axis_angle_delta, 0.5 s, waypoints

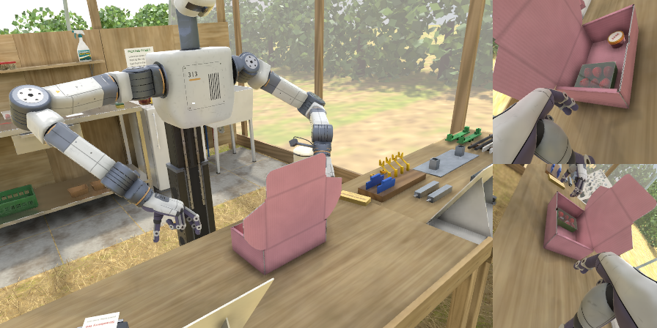R 438 -312 139, 12 4 -99, 43 90 9, 96, tips 15 -12 123, 24 104 125, 6 106 125, -10 40 67, -22 39 60. L 491 202 101, -2 2 -100, -69 72 2, 75, tips 15 -2 125, 24 -92 126, 7 -92 125, -10 -40 66, -22 -39 60. Base. Camera 1262 -623 669, -77 53 -36, 59 81 -7

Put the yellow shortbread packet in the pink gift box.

right position: 0.0 0.0 0.0; thumb: 0.0 0.0 0.0; index: 0.0 0.2 -0.1; middle: 0.0 0.0 0.0; ring: 0.0 0.0 0.0; little: 0.0 0.0 0.0
left position: -0.5 20.8 -1.3; rotation: -0.04 -0.03 -1.00 29.5; thumb: -0.1 -0.1 0.0; index: 0.0 0.0 0.0; middle: 0.0 0.0 0.0; ring: 0.0 0.0 0.0; little: 0.0 0.0 0.0
base: 0.0 0.0 0.0
